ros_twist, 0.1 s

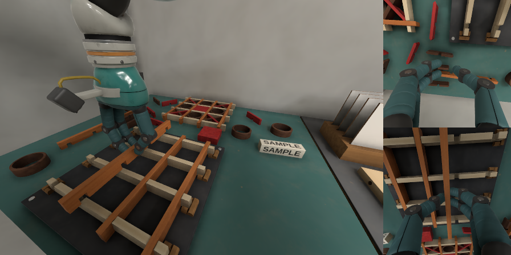R 387 162 893, 0 3 -100, 25 97 3, 3, tips 0 -10 145, 12 10 146, -12 10 146. L 571 299 920, 7 -1 -100, -97 24 -7, 20, tips 0 19 145, 12 -18 147, -12 -18 147. Base. Head 10 30. Camera 197 15 1059, 85 15 -50, 17 -99 0

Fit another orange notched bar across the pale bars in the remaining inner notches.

right_twist: {linear: {x: 0.023, y: 0.064, z: -0.043}, angular: {x: 0.00, y: 0.00, z: 0.00}}
right_gripper: {position: 0.000}
right_thumb: {thumb_x: 0.000, thumb_y: 0.000, thumb_z: 0.000}
right_index: {index_x: 0.000, index_y: 0.000, index_z: 0.000}
right_middle: {middle_x: 0.000, middle_y: 0.000, middle_z: 0.000}
left_twist: {linear: {x: 0.000, y: 0.000, z: 0.000}, angular: {x: 0.00, y: 0.00, z: 0.00}}
left_gripper: {position: 0.021}
left_thumb: {thumb_x: 0.000, thumb_y: 0.000, thumb_z: 0.000}
left_index: {index_x: 0.000, index_y: 0.000, index_z: 0.000}
left_middle: {middle_x: 0.000, middle_y: 0.000, middle_z: 0.000}
cmd_vel: {linear: {x: 0.000, y: 0.000}, angular: {z: 0.00}}
head: {pan: 0.00, tilt: 0.00}
